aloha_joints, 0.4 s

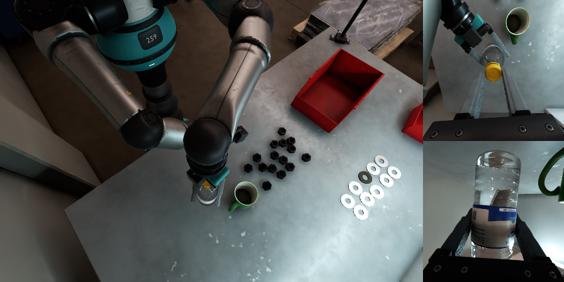R joints 74 1 -129 80 -143 109 -32, 463 -127 129, 60 -73 -33, 77 64 0, 63. L joints 95 -6 -94 58 -83 89 160, 450 -108 274, 0 0 -100, 99 11 0, 30. Torso joints 291. Camera 553 -192 786, -32 28 -90, 64 77 2
[1.656, -0.106, -1.642, 1.013, -1.457, 1.550, 2.796, 0.38, 1.285, 0.016, -2.246, 1.389, -2.500, 1.911, -0.560, 0.79, 0.291]

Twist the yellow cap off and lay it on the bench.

[1.713, 0.065, -1.647, 1.305, -1.420, 1.546, 2.859, 0.00, 1.286, 0.021, -2.251, 1.412, -2.510, 1.911, -0.550, 0.67, 0.292]
